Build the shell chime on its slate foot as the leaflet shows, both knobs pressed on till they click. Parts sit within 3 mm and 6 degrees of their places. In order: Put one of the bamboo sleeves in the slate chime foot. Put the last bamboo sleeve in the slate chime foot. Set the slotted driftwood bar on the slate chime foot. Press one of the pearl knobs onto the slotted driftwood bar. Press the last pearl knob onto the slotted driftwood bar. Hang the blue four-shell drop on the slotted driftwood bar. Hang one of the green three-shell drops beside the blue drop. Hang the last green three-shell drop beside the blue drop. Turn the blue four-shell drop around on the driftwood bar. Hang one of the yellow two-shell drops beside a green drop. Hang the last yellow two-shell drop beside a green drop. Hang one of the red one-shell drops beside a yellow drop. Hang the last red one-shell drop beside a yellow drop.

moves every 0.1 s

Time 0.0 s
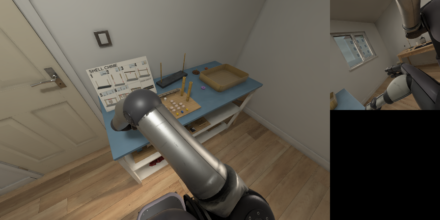C547 R498601334574518565567487427080t513490603i518589604m503590605r489590602e488545293 E477547

R500499499
R500497499
R500491499e500492500
R500482499e500483500
R500473499e500474500
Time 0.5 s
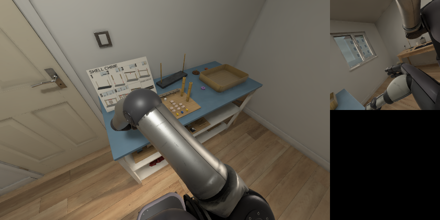C547 R498601334574518565567487427080t513490603i518589604m503590605r489590602e488544293 E477547

R500467499e501469499
R500468499e501470499
R500471499e500472499
R500473499e500474500
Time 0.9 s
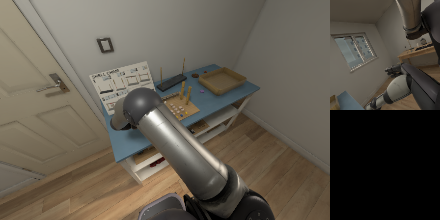C547 R498599334574518565567487427080t513490603i518589604m503590605r489590602e488543293 E477547

R500473500e500474500
R500474499e500475500
R500476499e499476501
R500482499e498480502
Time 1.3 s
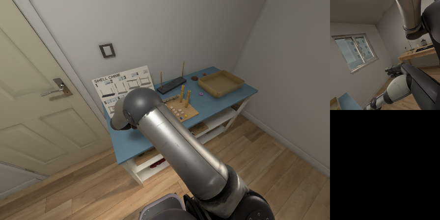C547 R498599334574518565567487427080t513490603i518589604m503590605r489590602e488543293 E477547

hold
hold
hold
hold
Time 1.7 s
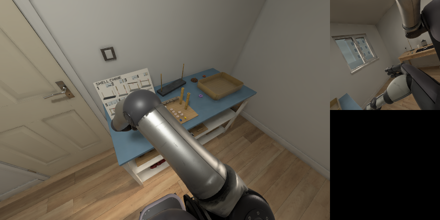C547 R498602334574518565567487427080t513490603i518589604m503590605r489590602e488545293 E477547

R500498499
Rr500497501
Ri501500500m501500500r500480499
Ri502500500r501451484
Rm502500500r502449462
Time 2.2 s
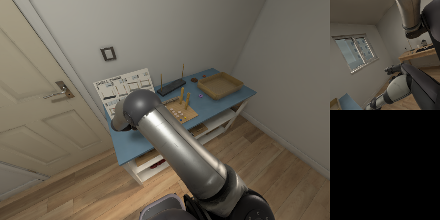C547 R498602334574518565567487427080t513490603i519589604m504590605r490554596e488545293 E477547

Rr502466457
hold
hold
Rr500500495
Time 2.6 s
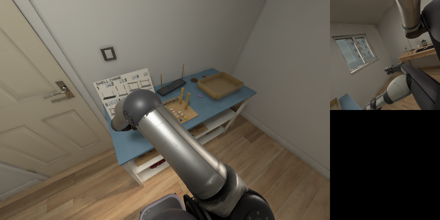C547 R498601334574518565567487427080t513489603i520589604m505590605r491533558e488545293 E477547

Rr500501497
R503503499501502504500
R507510499503506511500
R513521499507513521500e512495508
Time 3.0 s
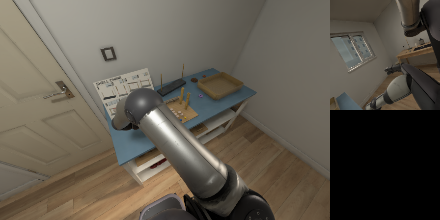C547 R499604334575522562565493424080t513489603i520589604m505590605r491534556e489544294 E477547

R515532498511522532500e517492511
R513542497517531541500e523489513
R504547497523542548500e529487516
R490548500528552551500e534487517
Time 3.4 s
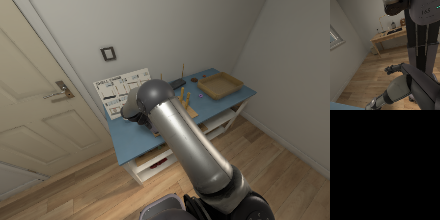C547 R503618332578547541527533410080t513489603i520589604m505590605r491534556e495541298 E477547

R476542508531561551500e538487517
R465532518531567548500e539487516
R461519530529570544500e539488514
R463507540525569539500e537490512
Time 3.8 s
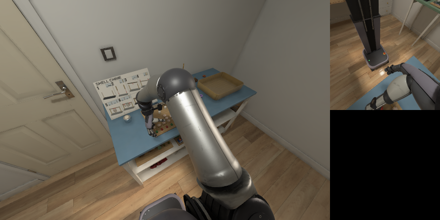C547 R491630337562578508440553440080t513489603i520589604m505590605r491534556e507537303 E477547

R470498545520562533500e534492509
R479493542515551526500e528494507
R487492532510537518500e520496504
R493494518506521510500
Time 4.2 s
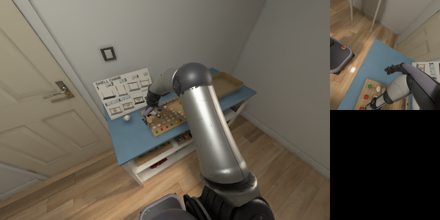C547 R483629350537593493407537493080t513489603i520589604m505590605r491534556e516535306 E477547

R497497507
R499498501501503502500
hold
hold
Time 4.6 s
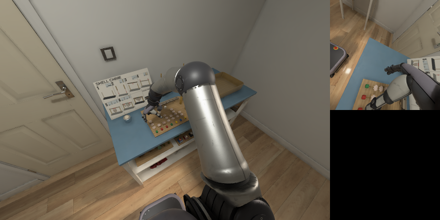C547 R483628351534594493406534498080t513489603i520589604m505590605r491534556e518535306 E477547

hold
hold
hold
R499499498
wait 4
R498497503501504501500
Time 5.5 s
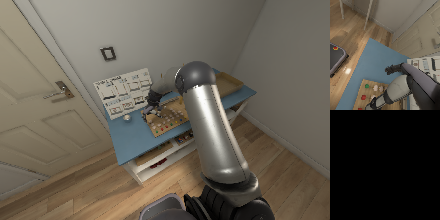C547 R483628351534594493406534498080t513489603i520589604m505590605r491534556e518535306 E477547

R497494513503514506500
R497489528506528512500
R501482546508545519500e519496502
R510474565510560525500e524496502
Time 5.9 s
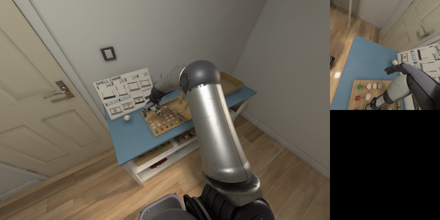C547 R482626359521597490406523525080t513489603i520589604m505590605r491534556e522534306 E477547

R526467581510574530500e530496502
R550461590510585534500e536497502
R577459590509592537500e540497501
R602463580508594538500
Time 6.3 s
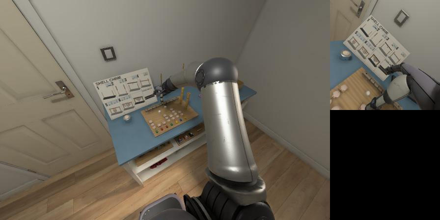C547 R493614387479598501461490591080t513489603i520589604m505590605r491534556e532533307 E477547

R619472562506592536500
R623482540504586533500e537502498
R615492519502576528500e533503498
R596499503501562522500
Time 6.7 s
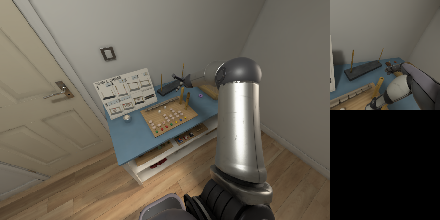C547 R531606406462584539559490580080t513489603i520589604m505590605r491534556e544533306 E477547

R570503495500545515500
R542502494500528509500
hold
R506499498
